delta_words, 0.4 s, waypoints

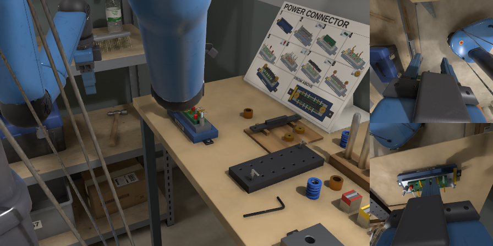R -18 465 937, -1 100 0, -42 -1 91, 4. L -286 439 996, 2 99 11, 21 10 -97, 54. Base. Camera 545, -1 50 87, 100 2 0

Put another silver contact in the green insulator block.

R down 17 away 1 tipaway 0 open 2 L right 0 B500500500
